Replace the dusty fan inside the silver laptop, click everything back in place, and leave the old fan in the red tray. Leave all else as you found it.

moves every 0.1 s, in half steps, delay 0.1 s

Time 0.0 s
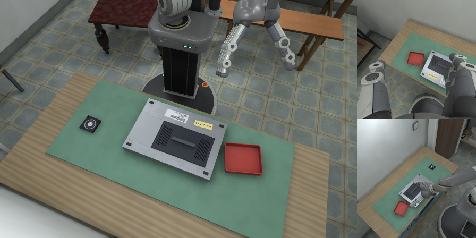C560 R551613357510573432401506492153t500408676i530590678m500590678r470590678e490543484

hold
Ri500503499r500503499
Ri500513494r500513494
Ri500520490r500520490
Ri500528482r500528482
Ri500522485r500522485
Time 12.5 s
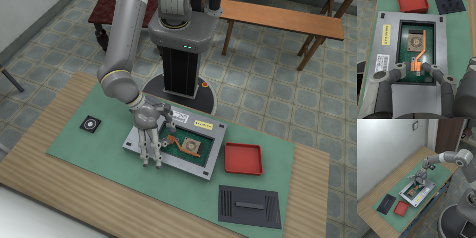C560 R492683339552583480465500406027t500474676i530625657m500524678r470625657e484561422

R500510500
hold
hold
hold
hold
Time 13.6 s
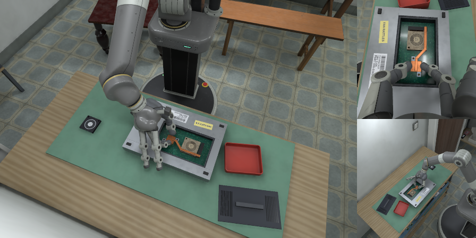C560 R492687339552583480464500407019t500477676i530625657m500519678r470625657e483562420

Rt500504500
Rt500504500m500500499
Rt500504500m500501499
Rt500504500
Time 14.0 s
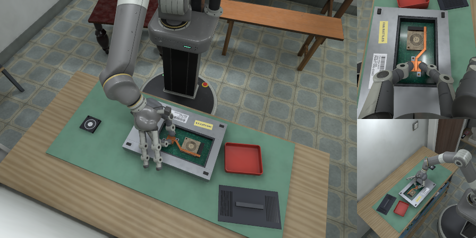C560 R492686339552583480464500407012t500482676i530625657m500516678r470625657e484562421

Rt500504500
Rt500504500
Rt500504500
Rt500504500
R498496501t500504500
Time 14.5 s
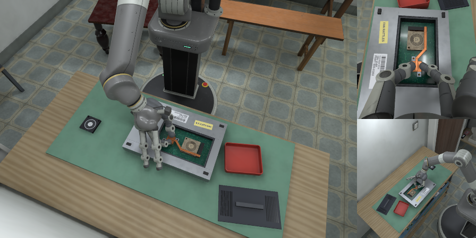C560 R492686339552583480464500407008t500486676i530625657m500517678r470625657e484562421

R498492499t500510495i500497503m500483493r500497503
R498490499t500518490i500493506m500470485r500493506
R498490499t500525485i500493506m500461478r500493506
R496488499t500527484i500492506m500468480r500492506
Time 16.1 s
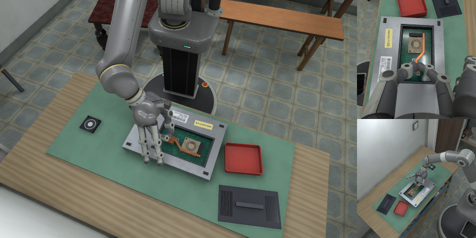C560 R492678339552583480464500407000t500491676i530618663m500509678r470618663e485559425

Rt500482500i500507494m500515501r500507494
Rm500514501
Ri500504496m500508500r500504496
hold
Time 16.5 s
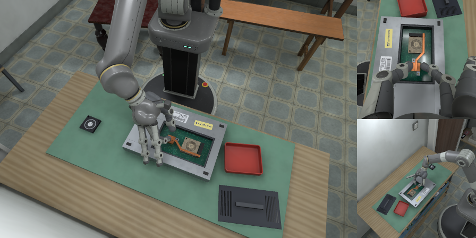C560 R492678339552583480464500407022t500477676i530623659m500522679r470623659e485559425

Rt500499500
Ri500504496r500504496
Rm500499500
Ri500505496r500505496
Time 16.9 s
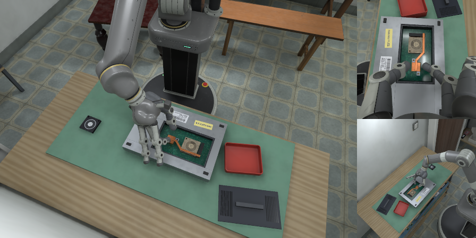C560 R492678339552583480464500407030t500473676i530621660m500525678r470621660e485559425

Ri500505496r500505496
Ri500503497r500503497
hold
hold
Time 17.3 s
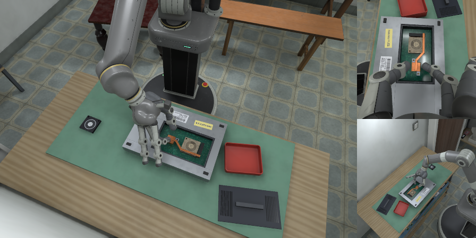C560 R492678339552583480464500407029t500473676i530624658m500524678r470624658e485559425

R500496500501498504500i500503497r500503497
R502496499503498510500
R502504499504500513500
R502516499504500515500
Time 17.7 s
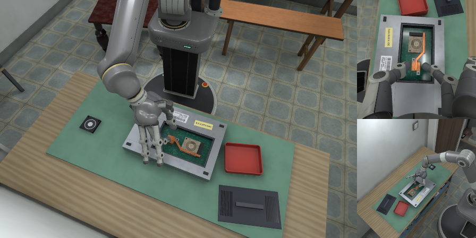C560 R492678339548586482465500406029t500473676i530623659m500524678r470622659e486558425

R499520498
R500518500501498504500i500503497
R500514500
R500510500
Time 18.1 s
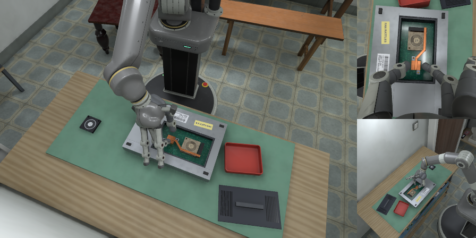C560 R492682339543589484465499406029t500473676i530623659m500524678r470623659e488559424

R500510500
R500510500
R500506500
hold
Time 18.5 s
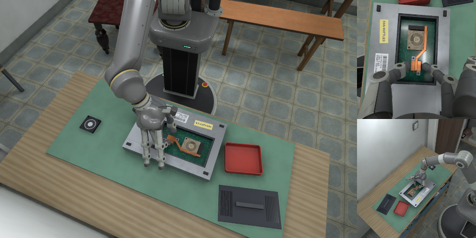C560 R492684339543589484465500406029t500473676i530622659m500524678r470623659e488560423

hold
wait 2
R500510500501502502500t500505500i500502498m500495500r500502498
R499518502
R501514502502502499500t500505500
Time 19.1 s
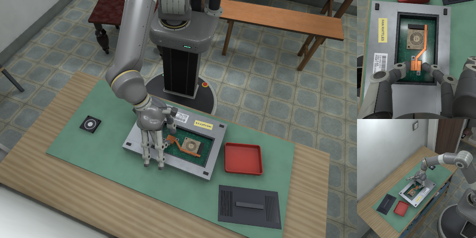C560 R492685339542589483465499406025t500474676i530622660m500522678r470622659e488560422

Rt500505500i500503497m500495500
R500500500500500500500t500505500m500495500
Rt500505500
Rt500505500m500495500
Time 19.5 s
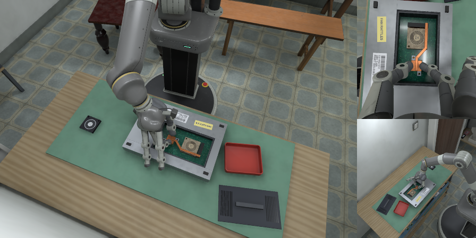C560 R492686339542589484464500407014t500480676i530621660m500517678r470622660e488561422

Rt500505500m500495500
Rt500505500m500499500
Rt500505500
Rt500505500
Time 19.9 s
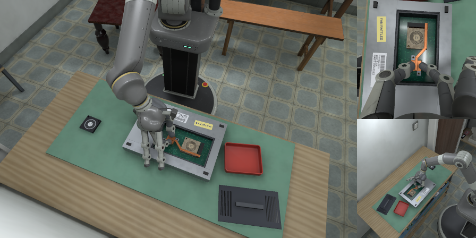C560 R492686339542589484464500407008t500485676i530621661m500516679r470622660e488561422

R500502500t500505500
Rt500511494i500502498m500479491r500501499
R498498499t500523487i500499501m500462479r500498502
R498494499t500532480i500495504m500449466r500494505
R498490501t500528483i500492506m500455472r500491507
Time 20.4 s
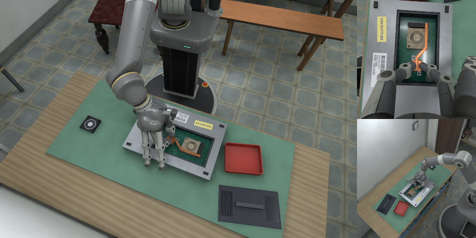C560 R492686339542589484464500407007t500487676i530619662m500516679r470620661e488561422

R496486501t500527485i500491506m500458475r500491507
R496482501t500530482i500492506m500454470r500493505
R496476501t500533480i500492505m500450466r500495503
R502478499t500528483i500492505m500455472r500496503
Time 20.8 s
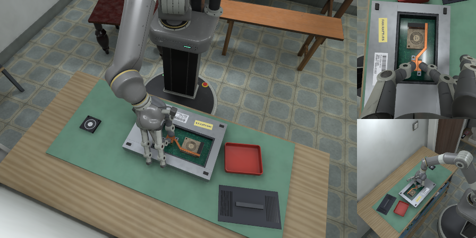C560 R492684339542589483464500407007t500487676i530610669m500516679r470610669e488560423

R504472499t500523487i500494503m500462479r500494504
R502472501t500524487i500495503r500494504
R501480502t500527485i500496502m500458475r500498501
R502492499t500530482i500496502m500453470r500502499
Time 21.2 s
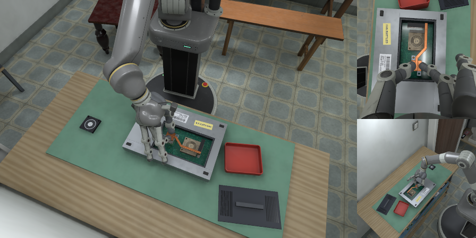C560 R492678340542589484464500407007t500487676i530602673m500516679r470604673e489558426

Rt500533480i500498501m500450466r500502499
R500500500i500498501r500499500
Rr500501499
Ri500509494r500507495
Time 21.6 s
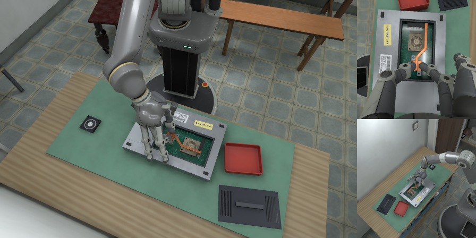C560 R492678339542589484464500407007t500487676i530599675m500516679r470604672e489558426

Ri500518488r500516489
Ri500519488r500515489
Ri500518487r500513489
Ri500513489r500509492
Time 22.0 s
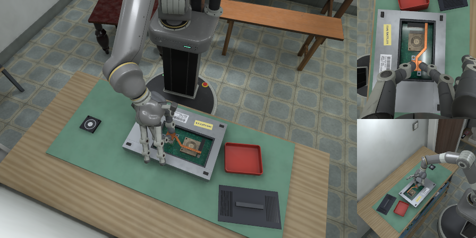C560 R492678339542589484464500407007t500487676i530616664m500516679r470619662e489558426

hold
Ri500506494r500506494
Ri500506494r500504496
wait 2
R481498499500506500500
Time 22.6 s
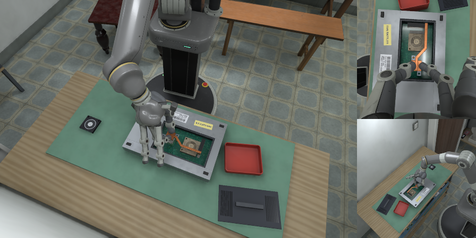C560 R492678339542589484464500407007t500487676i530622659m500516679r470623658e489558426

R458498499500514500500
R434500500499524498500e490498503
R415500501499532498500
R408500499499536498500
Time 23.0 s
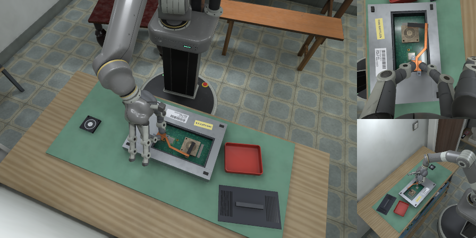C560 R481678339540589478452500412007t500487676i530622659m500516679r470623658e487557426

R404498498498536501500
R400500499498536501500
R402500501500536500500
R404500498500536500500
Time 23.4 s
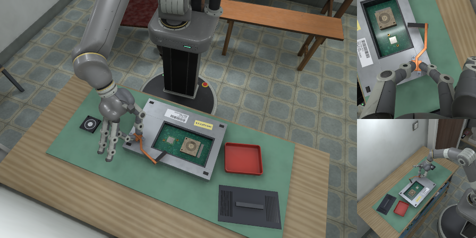C560 R460678339533589468430500429007t500487676i530622659m500516679r470623658e483558427

R402500499498536501500
R404504500498536501500
R410512498500534500500
R437538497500524500500
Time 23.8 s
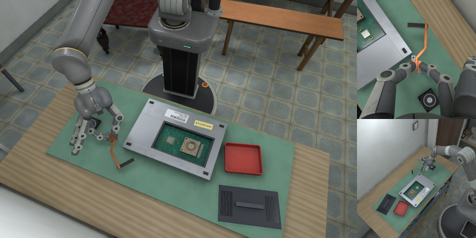C560 R438679338523589460413500451007t500487676i530622659m500516679r470623658e478560425

R466560499498514501500e485526469
R487556499
R498538501
R501518502
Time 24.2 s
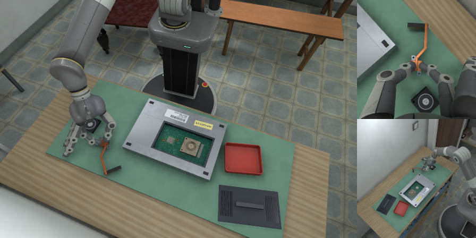C560 R431689337520588457409500459007t500487676i530622659m500516679r470623658e474565419

R501506502
hold
hold
R502498499t500526486i500504496m500460477r500503497
Rt500509496i500502499m500485494r500501499
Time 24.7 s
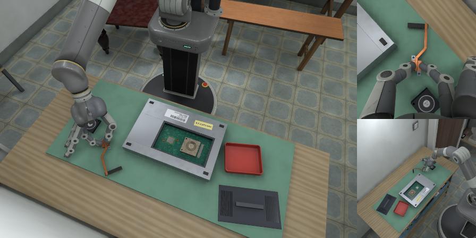C560 R431691338519588457409500459007t500487676i530622659m500516679r470623658e473566418

R500496500t500499500i500501500m500501500r500501500
Rt500497500m500502500
Rt500496500m500504500r500501499
Rt500494500
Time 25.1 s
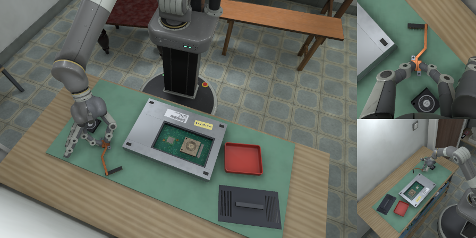C560 R431691338519588457409500459007t500486676i530624658m500517679r470623659e473566418

Rt500495500i500502499m500501500r500501499
Rt500496500
R500496500t500495500i500502498m500501499
R500480500t500488500i500502498m500510500
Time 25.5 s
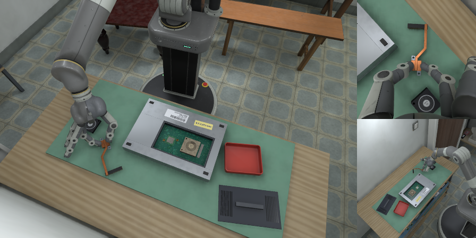C560 R431690338519588457409500459016t500481676i530623659m500520679r470624658e473566418

R502460499t500480500m500518500
R511436501500498500500m500517500
R525424499500494500500
R555440495499484498500
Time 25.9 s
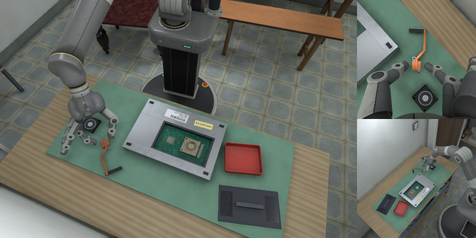C560 R432682338519588457409500459045t500465676i530624657m500533679r470624657e476562422

R583468493499474496500
R597490491496472495500
R600500493496470495500
R600504493496470495500
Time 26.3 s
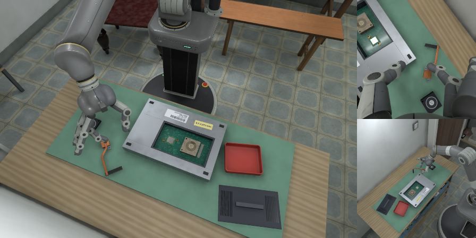C560 R449673336528587459417501445055t500460676i530624657m500538678r470624657e481557428

R599506491496470495500
R599504491496470495500
R600504493496472495500
R600504493496472495500
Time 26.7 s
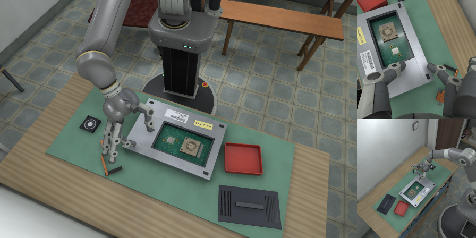C560 R471674335539585465432501427055t500460676i530624657m500538678r470624657e483557428

R602504492497470497500e521506488
R600504493497470497500e523508485
R599506491496472495500
R589514491496474495500
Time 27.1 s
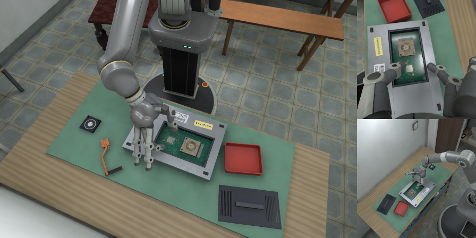C560 R493675333549583473450501414055t500460676i530624657m500538678r470624657e488558426

R573522494496478495500
R547526497497486497500
R520526498
R504520501
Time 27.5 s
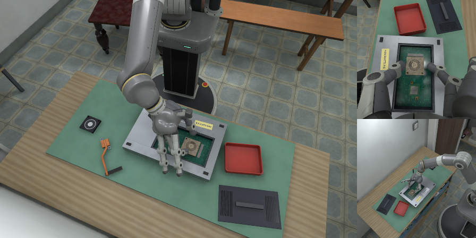C560 R509680332555581479464500407055t500460676i530624657m500538678r470624657e490561421

R500516500
R498512501
R498510501
R500506500
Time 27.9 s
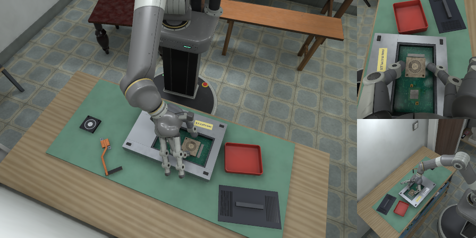C560 R510683332555581479465500407055t500460676i530624657m500538678r470624657e489562419

R500502500
hold
hold
R500510500t500509500m500491500
R500518500t500512500m500488500
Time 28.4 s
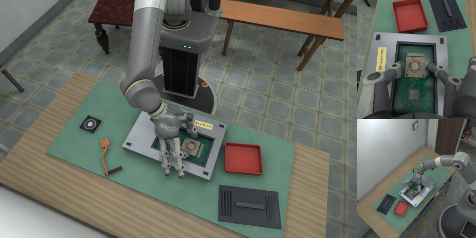C560 R510684332555581479464500407055t500460676i530624657m500538678r470624657e489563419

R499514498t500513500m500488500
Rt500502499m500498499
Rt500510497i500497503m500485495r500497502
Rt500521492i500493506m500467486r500493506
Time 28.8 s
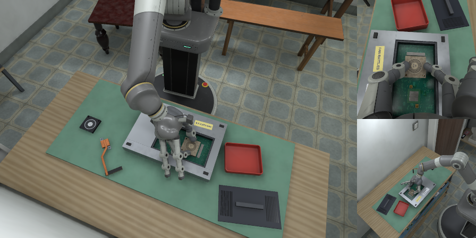C560 R510687332555581479464500407035t500470676i530624657m500528678r470624657e489564417

Rt500524491m500465485r500492506
Rt500518494i500492506m500473490r500492506
Ri500492506m500474491r500492506
Ri500492506r500492505
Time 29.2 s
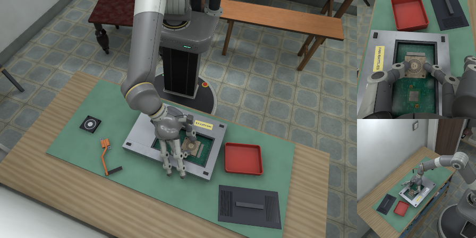C560 R510687332555581479464500407035t500470676i530617664m500528678r470615664e489564417

Ri500492505r500492505
Ri500492505r500492505
R501498502i500492505r500492505
R500484500i500492505r500492504
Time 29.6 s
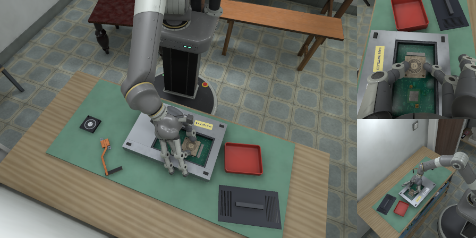C560 R510687332555581479464500407035t500470676i530607670m500528678r470607670e489564417

R500468500t500521493i500492504m500469488r500492504
R501460502t500525491m500464484r500492504
R501462502t500526490m500462483
R500476500t500521493i500495502m500469487r500494503
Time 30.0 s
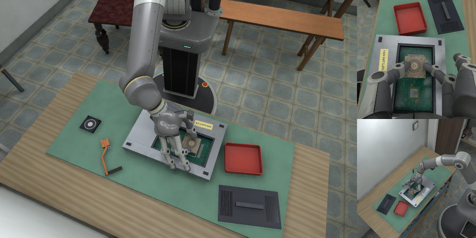C560 R510680332555581479464500407035t500470676i530598675m500528678r470598674e489561420

Rt500517494i500495502m500474490
hold
Ri500499501r500499501
Ri500508496r500508497
Ri500520489r500519490
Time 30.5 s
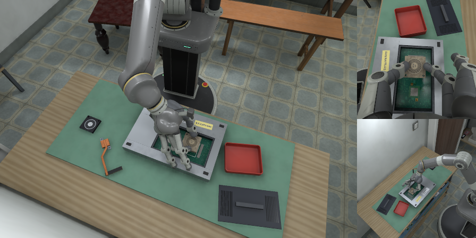C560 R510678332555581479464500407035t500470676i530594677m500528678r470594676e490560422

Ri500519489r500519489
Ri500519488r500519487
Ri500516487r500518486
Ri500513489
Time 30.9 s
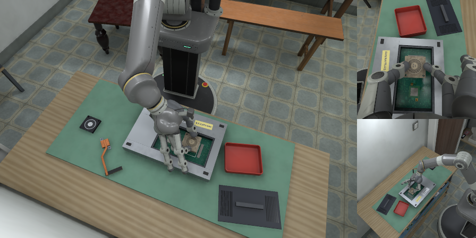C560 R510678332555581479464500407035t500470676i530613666m500528678r470613666e490560422

Ri500508493
hold
hold
hold
R517500495500502500500
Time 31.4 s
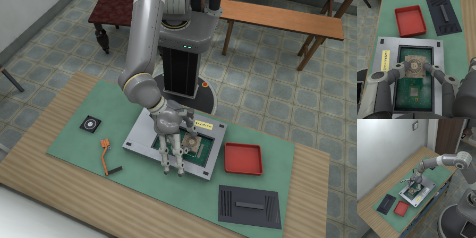C560 R510678332555581479464500407035t500470676i530626655m500528678r470626656e490560422

R537502492500506500500
R561506489500508500500
R577506486499512498500
R589508485499514498500
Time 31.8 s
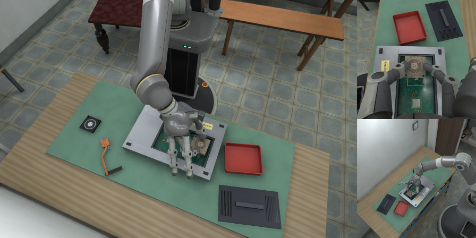C560 R520679330554581476460500408035t500470676i530626655m500528678r470626655e493560422

R593506484498514501500
R595506482498514501500e548502499
R593506482498514499500e549504497
R589508483498514499500e543506496
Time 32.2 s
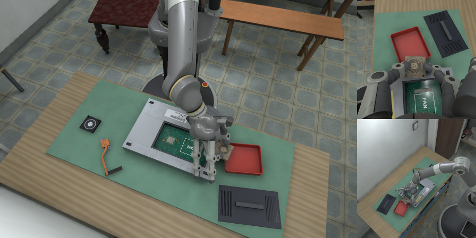C560 R540680326552580470450500413035t500470676i530626655m500528678r470626655e502561422

R579508486498512501500
R561504489500508500500
R542502492499506498500
R520500496
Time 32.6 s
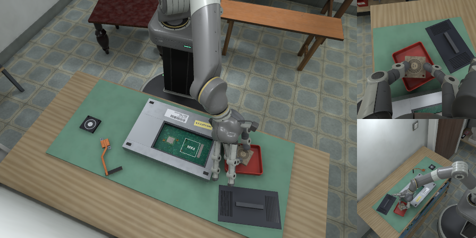C560 R556682323550580466444500417035t500470676i530626655m500528678r470626655e510562421

hold
hold
hold
R498518501
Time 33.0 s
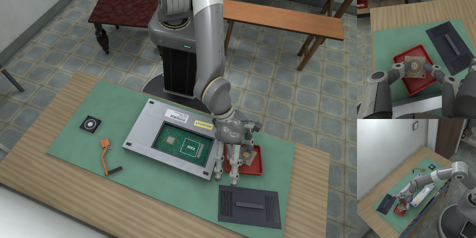C560 R558682323550580466443500418035t500470676i530626655m500528678r470626655e511563421

R499534498501500502500
R499536498
R500526500
R499516502
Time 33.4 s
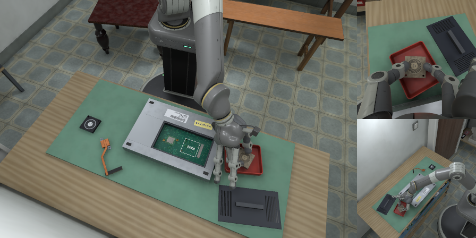C560 R558688322549580466443500418035t500470676i530626655m500528678r470626655e511565418

hold
hold
R500498500t500513496m500480493
Rt500504499m500493498
R500496500t500499500m500501500
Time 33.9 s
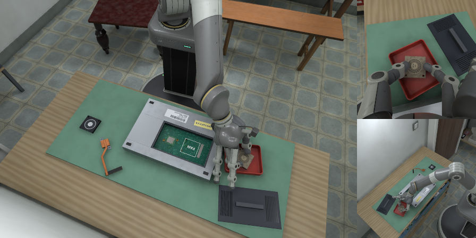C560 R558690323549580466443500418035t500470676i530626655m500528678r470626655e511566416

R500496500t500497500m500502500
R500496500t500496500m500504500
R500494500m500505500
R500488500i500499501r500499501
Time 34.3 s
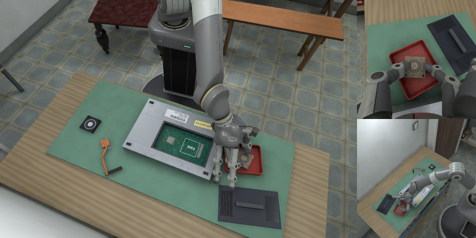C560 R558689323549580466443500418038t500468676i530626655m500529678r470626655e511565417

R500480500m500502500
R500472500t500499500
R500468500i500499501r500499501
R500478500
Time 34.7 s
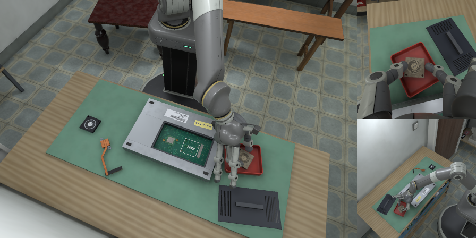C560 R558685323549580466443500418044t500466676i530625656m500533678r470625656e511564419

hold
hold
hold
hold
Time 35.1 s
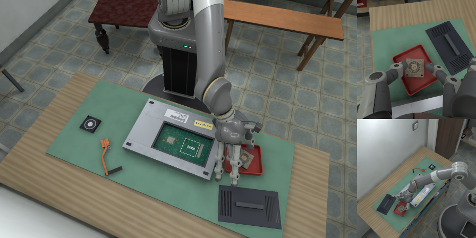C560 R558682322549580466443500418044t500465676i530625657m500533678r470625657e511563421

R494480502501502502500t500493500m500507500
R487460504501504502500
R460452513500510500500
R428460518500518500500
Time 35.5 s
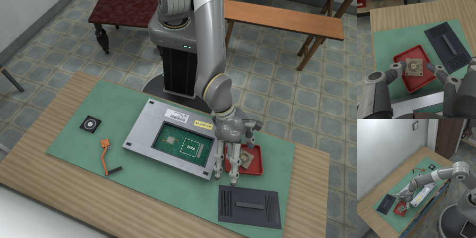C560 R556678323548581465442499419052t500462676i530625657m500537678r470625657e511561423

R407476522502524499500
R399494526502528499500
R397504527502528501500
R397504527502528501500
